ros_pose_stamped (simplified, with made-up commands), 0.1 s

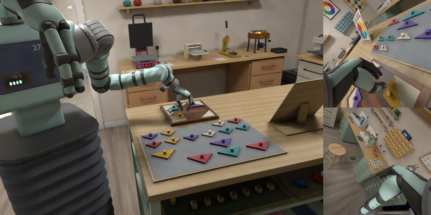R 502 -44 443, 0 0 -100, 100 0 0, 81, tips 13 -10 103, 18 89 104, 3 90 105. L 64 604 66, 0 1 -100, -69 -72 0, 17, tips 13 -25 104, 20 -54 105, 6 -54 105. Base. Camera 829 -135 522, -73 57 -39, 64 77 -6
right_pose: {position: {x: 0.5018, y: -0.0443, z: 0.4427}, orientation: {x: -0.707, y: -0.707, z: 0.003, w: 0.000}}
right_gripper: {position: 0.0806}
right_thumb: {thumb_x: 0.0126, thumb_y: -0.0103, thumb_z: 0.1033}
right_index: {index_x: 0.0178, index_y: 0.0890, index_z: 0.1043}
right_middle: {middle_x: 0.0034, middle_y: 0.0896, middle_z: 0.1053}
left_pose: {position: {x: 0.0642, y: 0.6040, z: 0.0657}, orientation: {x: -0.928, y: 0.372, z: 0.002, w: 0.002}}
left_gripper: {position: 0.0167}
left_thumb: {thumb_x: 0.0129, thumb_y: -0.0248, thumb_z: 0.1045}
left_index: {index_x: 0.0198, index_y: -0.0539, index_z: 0.1052}
left_middle: {middle_x: 0.0058, middle_y: -0.0542, middle_z: 0.1053}
base: {forward: 0.0000, left: 0.0000, turn_left: 0.000}

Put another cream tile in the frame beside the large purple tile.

right_pose: {position: {x: 0.5023, y: -0.0435, z: 0.4425}, orientation: {x: -0.707, y: -0.707, z: 0.003, w: 0.000}}
left_pose: {position: {x: 0.1092, y: 0.6208, z: 0.0679}, orientation: {x: -0.898, y: 0.440, z: 0.002, w: 0.002}}
left_gripper: {position: 0.0206}
left_thumb: {thumb_x: 0.0129, thumb_y: -0.0228, thumb_z: 0.1045}
left_index: {index_x: 0.0198, index_y: -0.0559, index_z: 0.1052}
left_middle: {middle_x: 0.0058, middle_y: -0.0562, middle_z: 0.1054}
